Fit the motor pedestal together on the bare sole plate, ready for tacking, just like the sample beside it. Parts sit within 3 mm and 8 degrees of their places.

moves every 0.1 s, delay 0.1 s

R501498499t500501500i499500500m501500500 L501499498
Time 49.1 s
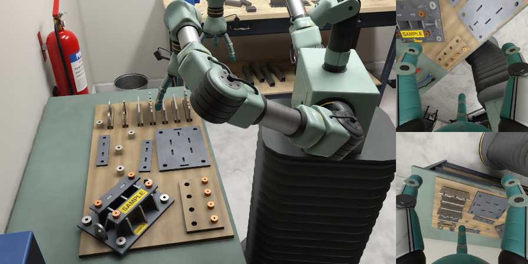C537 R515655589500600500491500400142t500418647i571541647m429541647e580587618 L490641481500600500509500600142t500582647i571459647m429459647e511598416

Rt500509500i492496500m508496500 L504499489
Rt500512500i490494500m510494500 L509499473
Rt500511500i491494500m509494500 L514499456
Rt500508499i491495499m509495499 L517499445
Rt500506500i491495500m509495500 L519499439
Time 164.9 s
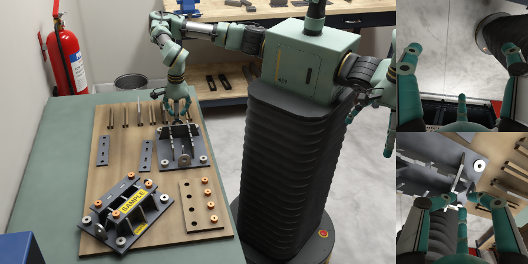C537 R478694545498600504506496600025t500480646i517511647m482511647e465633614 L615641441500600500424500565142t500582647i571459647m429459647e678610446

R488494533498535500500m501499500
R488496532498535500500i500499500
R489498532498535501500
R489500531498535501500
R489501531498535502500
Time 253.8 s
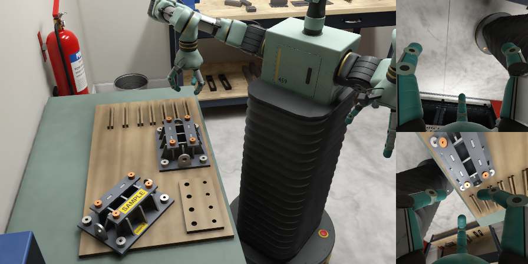C537 R492664536500600500437500578059t500462639i533519640m468518639e466615601 L615641441500600500424500565142t500582647i571459647m429459647e678610445

done
